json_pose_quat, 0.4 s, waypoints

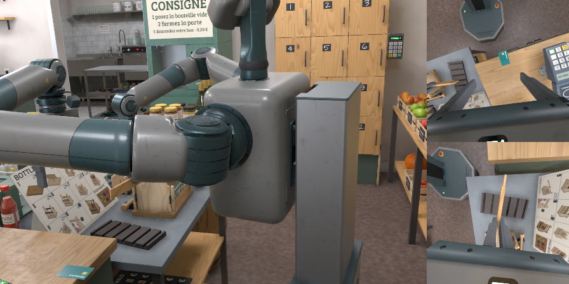R 579 -216 215, 0 0 -100, 100 -2 0, 8. L 544 121 359, 0 0 -100, 0 100 0, 128. Base. Camera -265 891 724, 42 -87 -28, -91 -42 -5
{"right": {"position": [0.579, -0.216, 0.215], "rotation": [0.000, 0.715, 0.699, 0.001], "gripper": 0.008}, "left": {"position": [0.544, 0.121, 0.359], "rotation": [0.001, 0.000, -1.000, 0.000], "gripper": 0.128}, "base": [0.000, 0.000, 0.000]}

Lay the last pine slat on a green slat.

{"right": {"position": [0.520, -0.357, 0.232], "rotation": [-0.002, 0.674, 0.739, -0.001], "gripper": 0.000}, "left": {"position": [0.544, 0.120, 0.360]}}
